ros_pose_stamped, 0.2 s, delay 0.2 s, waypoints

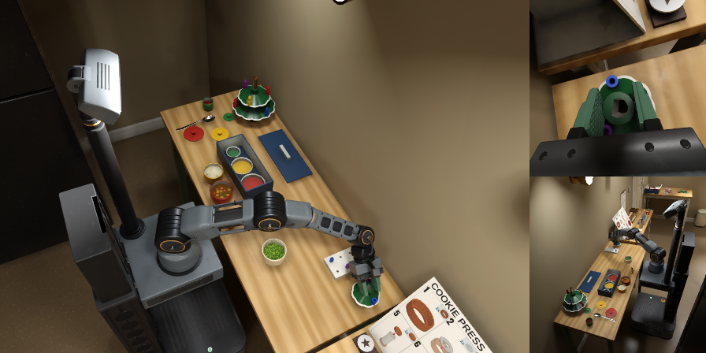R 594 -383 75, -7 -72 -69, -100 9 0, 37. Base. Camera -37 -701 1397, 31 53 -79, 90 -43 6
pose: {position: {x: 0.5939, y: -0.3826, z: 0.0752}, orientation: {x: 0.620, y: -0.679, z: 0.263, w: 0.291}}
gripper: {position: 0.0367}
base: {forward: 0.0000, left: 0.0000, turn_left: 0.000}

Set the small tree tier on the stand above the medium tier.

pose: {position: {x: 0.5989, y: -0.3348, z: 0.1499}, orientation: {x: 0.678, y: -0.606, z: 0.319, w: 0.265}}
gripper: {position: 0.0272}
base: {forward: 0.0001, left: 0.0000, turn_left: 0.001}
